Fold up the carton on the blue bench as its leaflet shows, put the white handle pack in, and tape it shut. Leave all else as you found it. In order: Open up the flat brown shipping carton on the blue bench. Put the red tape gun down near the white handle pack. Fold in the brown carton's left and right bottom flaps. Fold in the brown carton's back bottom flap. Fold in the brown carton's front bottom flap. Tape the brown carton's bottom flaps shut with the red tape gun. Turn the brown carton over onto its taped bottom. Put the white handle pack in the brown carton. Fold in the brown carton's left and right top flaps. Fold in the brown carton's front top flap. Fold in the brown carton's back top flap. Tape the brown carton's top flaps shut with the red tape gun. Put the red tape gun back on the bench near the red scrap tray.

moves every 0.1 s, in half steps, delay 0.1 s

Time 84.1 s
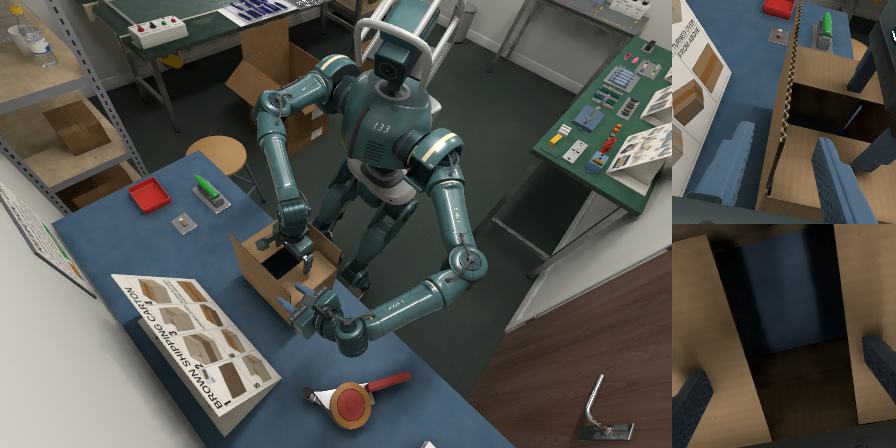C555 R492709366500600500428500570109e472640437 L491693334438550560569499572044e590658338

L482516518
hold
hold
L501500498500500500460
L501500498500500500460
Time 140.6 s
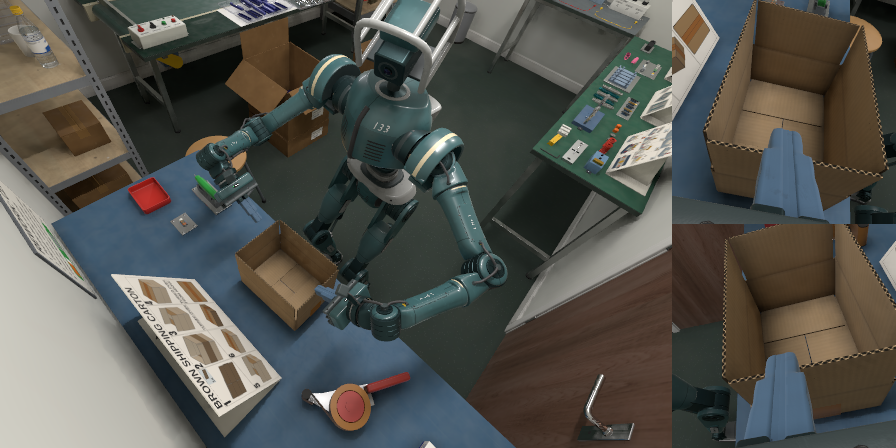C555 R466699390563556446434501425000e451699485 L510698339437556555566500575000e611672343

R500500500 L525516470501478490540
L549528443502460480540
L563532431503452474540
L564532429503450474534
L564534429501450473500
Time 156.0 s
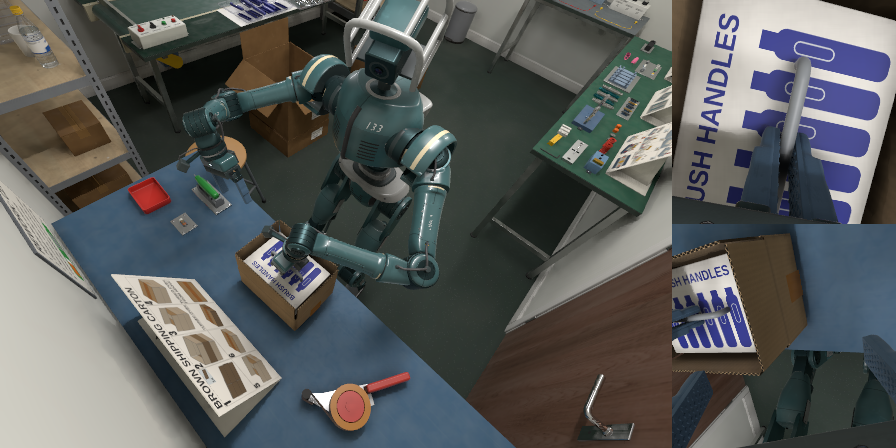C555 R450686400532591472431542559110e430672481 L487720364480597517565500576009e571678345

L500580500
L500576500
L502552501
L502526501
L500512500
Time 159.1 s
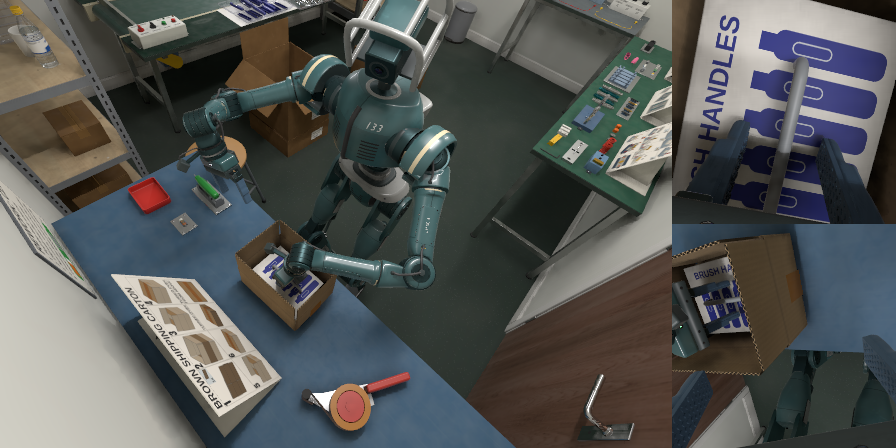C555 R450686400532591472431542559110e430672481 L487737364480596517565500576050e573686347

L500414500
L499414502
L499412502
L500412500
L505416497501500502460
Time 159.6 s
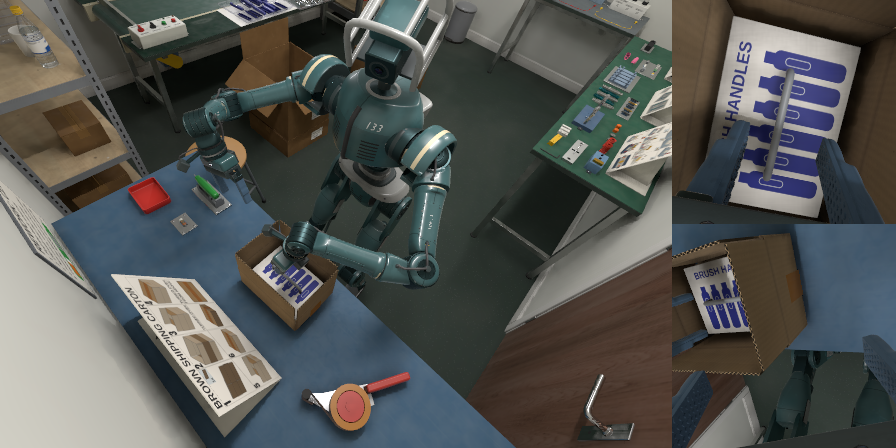C555 R450686400532591472431542559110e430672481 L487714364481597516565500576050e571676344

L523428486506500508460
R508502494 L543444473513500514460
R533508470 L564474458518500518463
R560516449 L577500449521500522500
R572518437 L583512442520500524500
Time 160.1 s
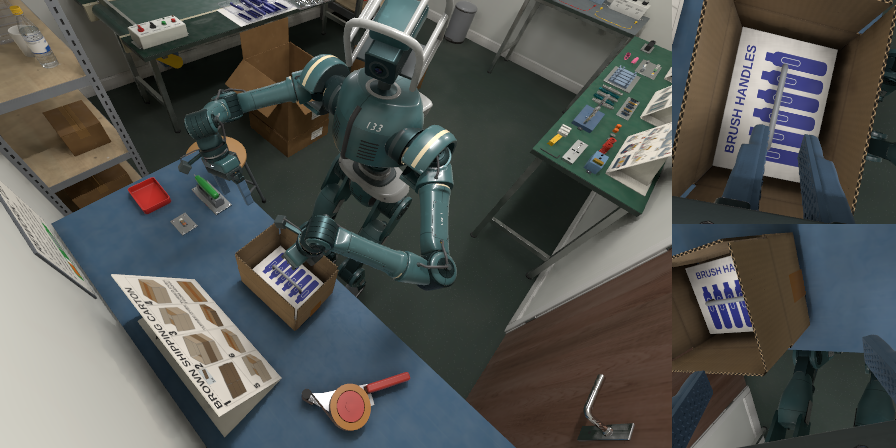C555 R453686398532591472431542559110e431672479 L495698359472593524565500576019e582671342

R572518437 L583512442520500524500
R569518439 L582512444522500525500
R563518445 L575512448519500522500
R539510465 L546506469511500513500
R513502489
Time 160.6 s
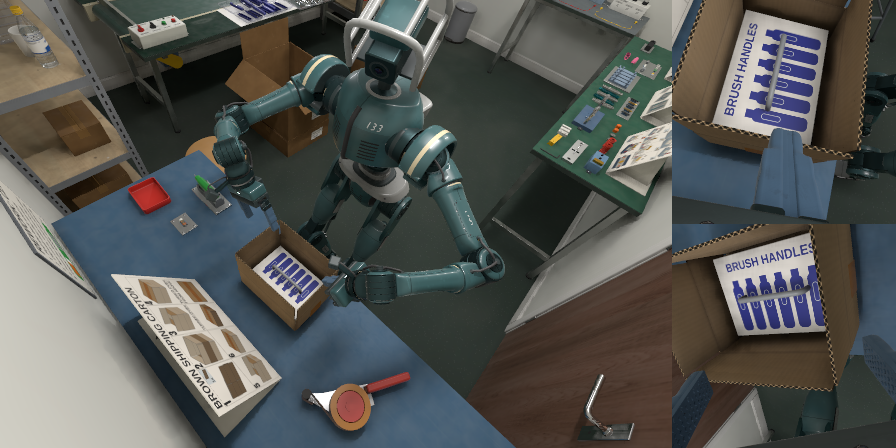C555 R472691382532591473431542559110e438673463 L517701344452578540565500576000e613672347

L498500501
hold
R500506500 L500508500
R498526501 L499528502
R495550503 L499552504
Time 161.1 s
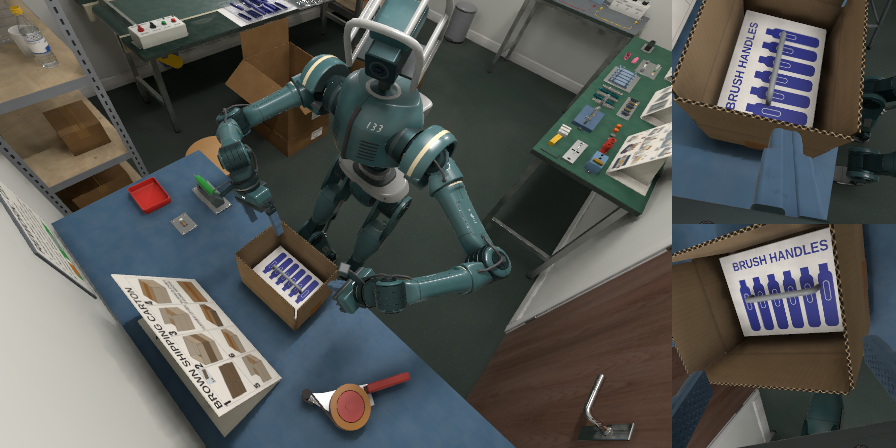C555 R473692380532591472431542559110e439674462 L519701343451577541565501576000e615671348

R497572503 L499570502
R502574499 L498574501
R511552491 L490550507
R519524483 L481518515
R524506480 L476500520
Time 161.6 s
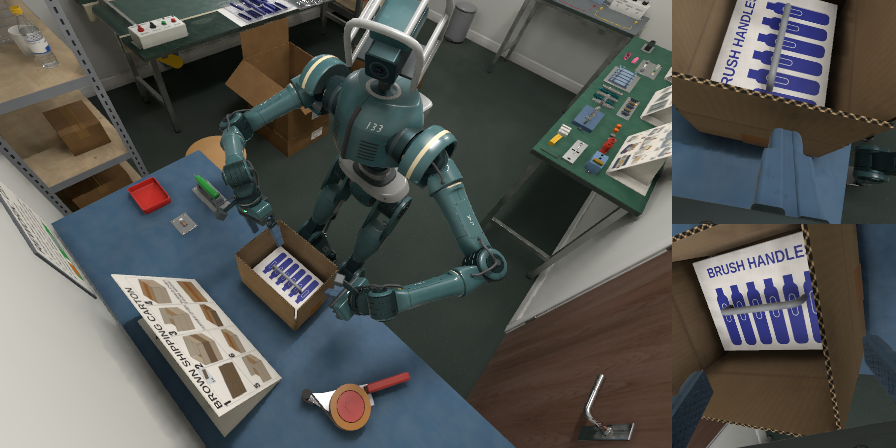C555 R474707380532591472431543559110e440681465 L518717344451576542565500576000e615676349

R524502480 L476496520
R522502481 L476498520
R524506480 L475498522
R527510479 L473500523
R527514479 L470504525
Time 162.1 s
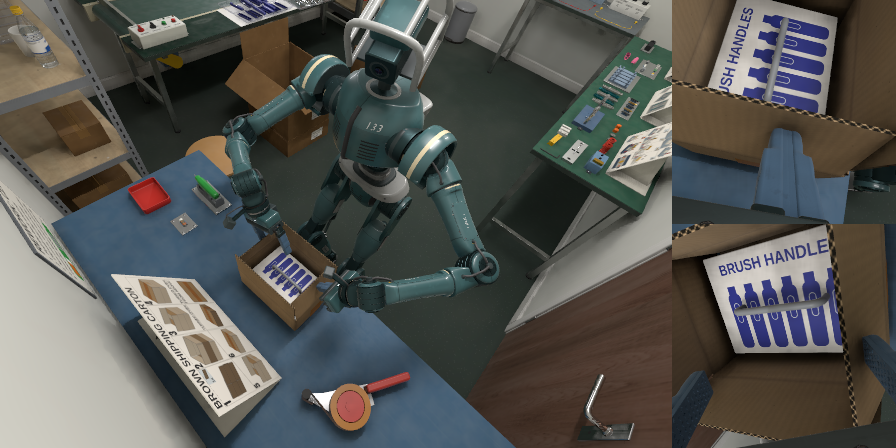C555 R480709375532591473431542559110e443681459 L512717349451577541565500576000e611678348

R527518479 L470510525
R524522480500500500500 L473514523
R524526482501500502500 L478518521503500503500
R521532483505500505500 L481522515505500504500
R519536485513500512500 L491526510507500506500
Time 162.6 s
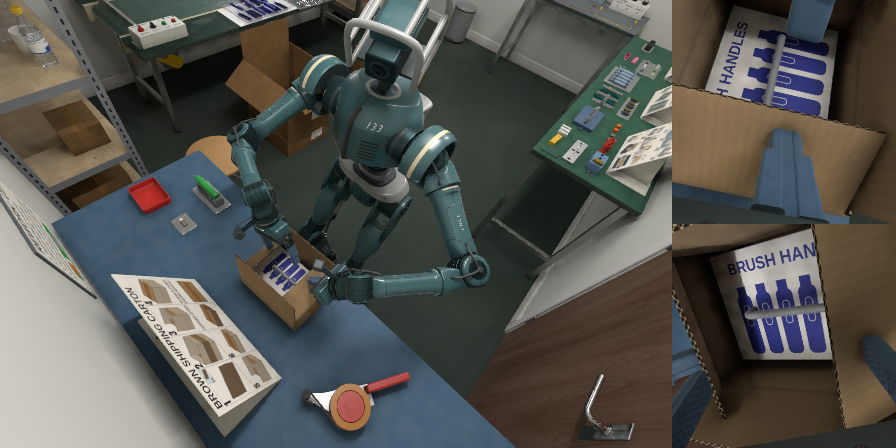C555 R486713370530592474430540559110e447682454 L506720354451577541565500576000e606681348

R516540488519500520500 L498530501508500509500
R513540489521500522500 L505530495507500510500
R510540493519500522500 L509528492508500509500
R507538496517500519500 L511526491509500507500
R505538497517500519500 L511522491507500506500
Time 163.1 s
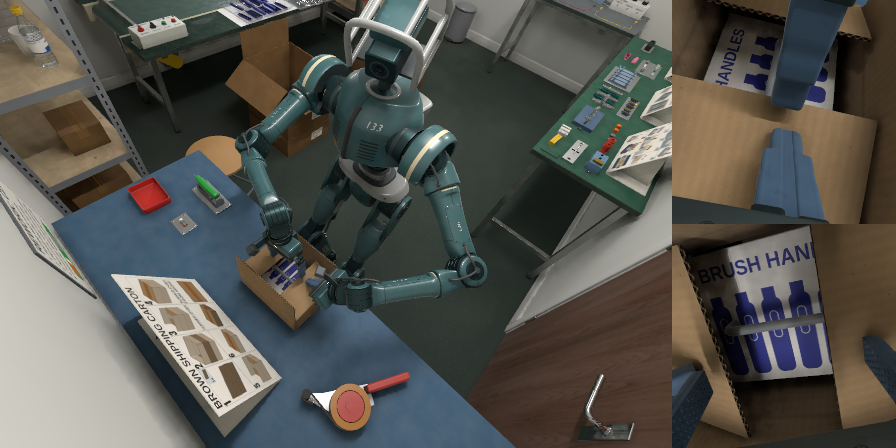C555 R489723367513598488425517564110e456678443 L505725355445569546565500576000e607685350

R505534497514502516500 L511518491505500505500
R502528499511502512500 L510514493503500503500
R502520501
R502514501502500501500 L503506497
R502510501
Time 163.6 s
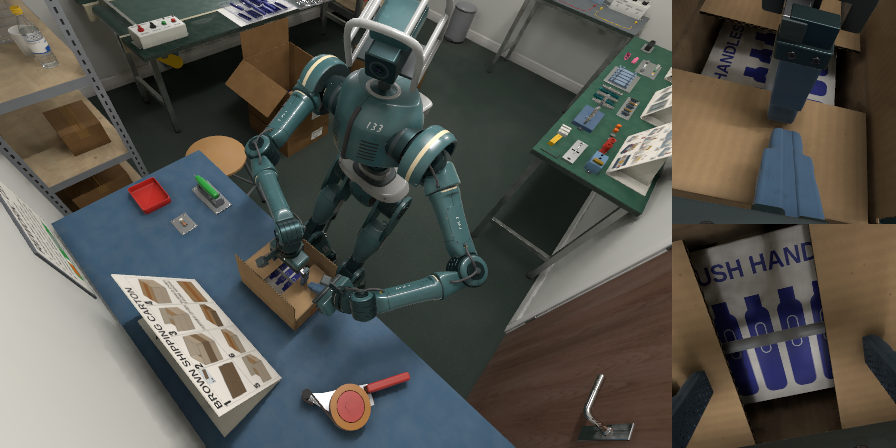C555 R490730366500600500424500565110e464677436 L507729354442564550565500576000e609687351

hold
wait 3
L501502498
hold
hold
L503498497500500500540
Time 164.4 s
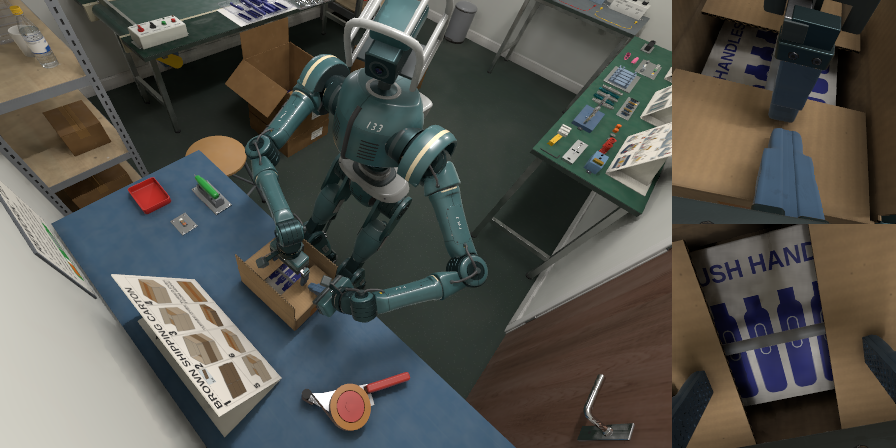C555 R490730366500600500424500565110e464677436 L507729354442564550565500576000e609687351

L522482479503500505540
L539462457506500508540
L527450441506500510532
L498448435506500510500
L471450434507500510500
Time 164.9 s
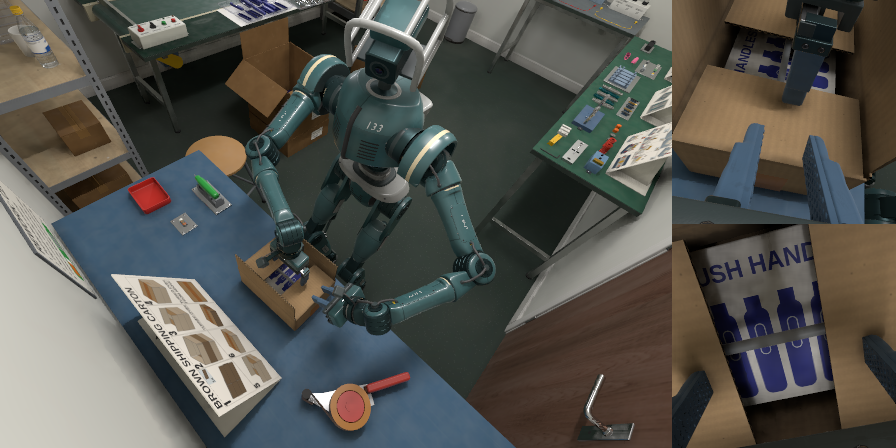C555 R490730366500600500424500565110e464677436 L512721344438559551565501576035e613684351

L454456435507500510500
L447458437506500510500
L447464444506500510500
L453486474
L460512507
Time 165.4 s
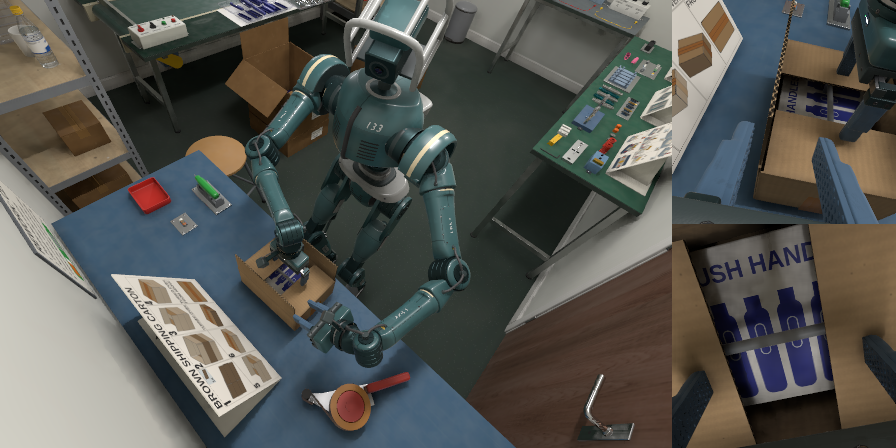C555 R490730366500600500424500565110e464677436 L500710328433550555565503576044e595685347

L466526526
L467528528
L467526528
L468524526
L479516515
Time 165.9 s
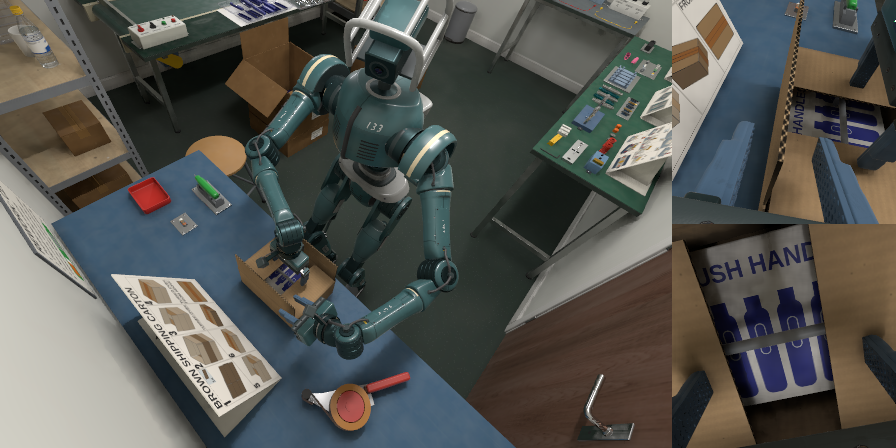C555 R490730366500600500424500565110e464677436 L491716335433550555565503576044e589688348

hold
hold
L502500501500500500460
L500500500500500500460
L500500500500500500460
L500500500500500500465
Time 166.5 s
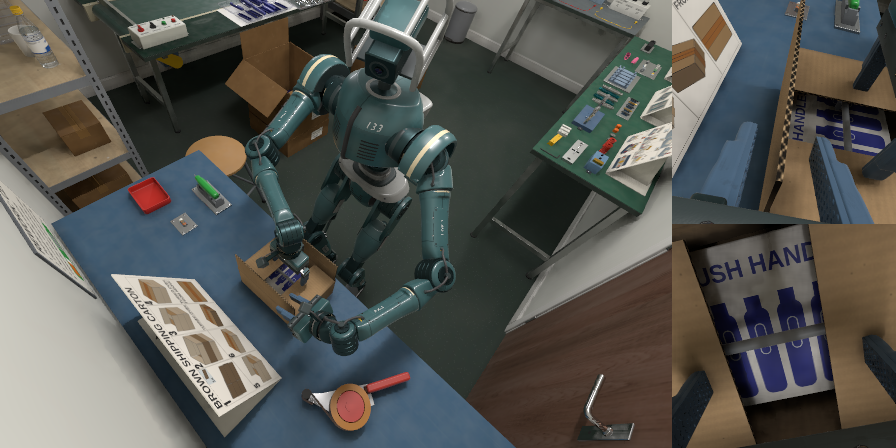C555 R490730366500600500424500565110e464677436 L489717336433550555565503576035e587689348

hold
hold
hold
hold
hold
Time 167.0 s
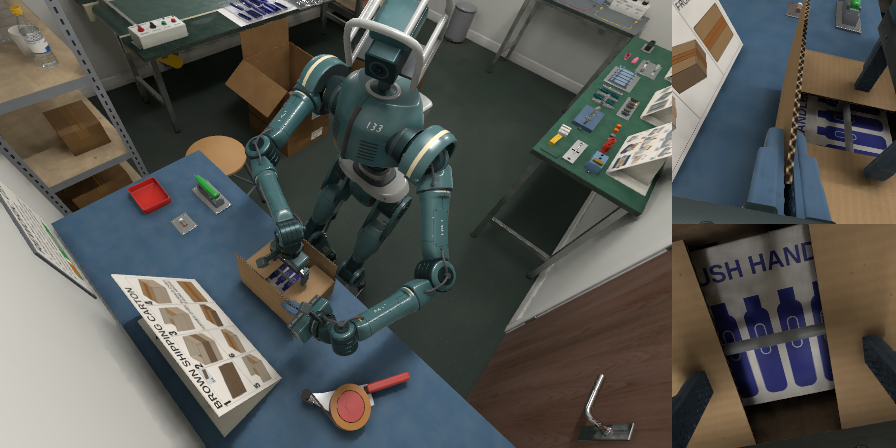C555 R490730366500600500424500565110e464677436 L489717336433550555565503576003e587689348

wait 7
L507502506489500509500
L509502511478500519500
L513504512473500523500e552506508
L513504512473500523500
L513506512473500523500
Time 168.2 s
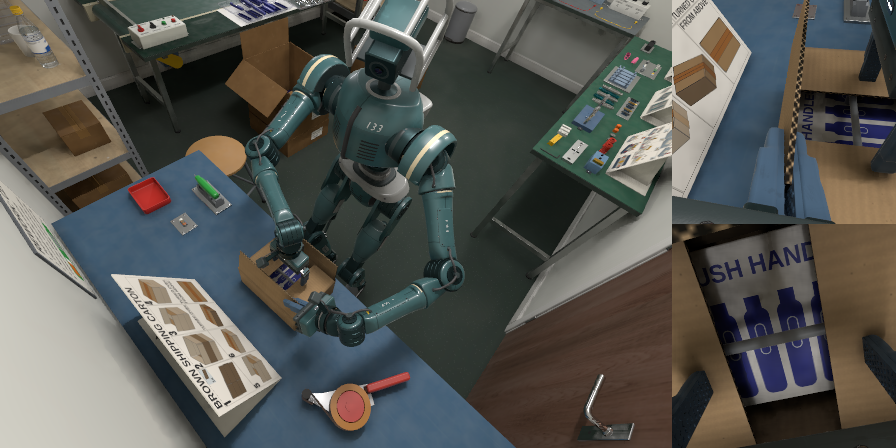C555 R490730366500600500424500565110e464677436 L490718338426549547563524574003e594691350

L511506512473500523500
L511508512473500523500
L511508512473500523500
L511510512471500523500
L511512512470500525500
